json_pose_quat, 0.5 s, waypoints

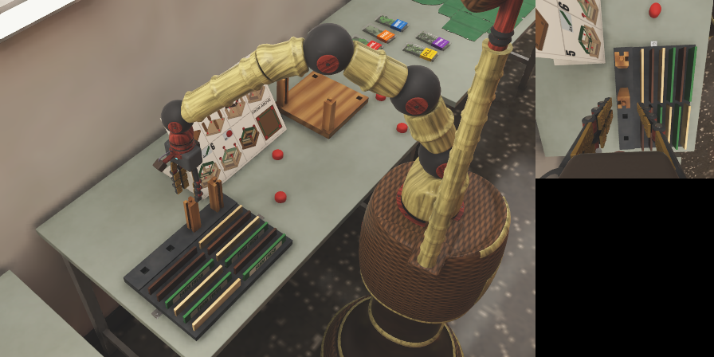R 632 294 1018, 0 -1 -100, -99 16 0, 50. Base. Camera -118 1140 2306, 34 -57 -75, -86 -50 0
{"arm": {"position": [0.632, 0.294, 1.018], "rotation": [0.003, 0.646, -0.763, 0.001], "gripper": 0.050}, "base": [0.000, 0.000, 0.000]}

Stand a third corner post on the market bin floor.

{"arm": {"position": [0.635, 0.295, 0.937], "rotation": [0.000, 0.646, -0.763, 0.000]}}
